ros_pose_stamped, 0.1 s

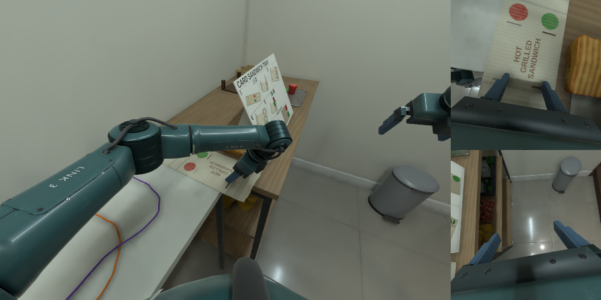R 524 -414 196, 49 -17 -85, -22 -97 7, 110. L 515 19 16, 21 45 -87, 91 -41 0, 67. Base. Head 6 40. Camera 113 9 445, 76 8 -64, 10 -99 0
right_pose: {position: {x: 0.5245, y: -0.4139, z: 0.1962}, orientation: {x: 0.957, y: -0.099, z: 0.265, w: 0.064}}
right_gripper: {position: 0.1100}
left_pose: {position: {x: 0.5148, y: 0.0186, z: 0.0157}, orientation: {x: -0.811, y: -0.526, z: -0.217, w: 0.139}}
left_gripper: {position: 0.0670}
base: {forward: 0.0000, left: 0.0000, turn_left: 0.000}
head: {pan: 0.104, tilt: 0.699}

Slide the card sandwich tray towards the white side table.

right_pose: {position: {x: 0.5247, y: -0.4142, z: 0.1955}, orientation: {x: 0.957, y: -0.099, z: 0.265, w: 0.064}}
left_pose: {position: {x: 0.5165, y: 0.0117, z: 0.0137}, orientation: {x: -0.803, y: -0.538, z: -0.217, w: 0.137}}
left_gripper: {position: 0.0669}
base: {forward: -0.0001, left: 0.0000, turn_left: 0.000}
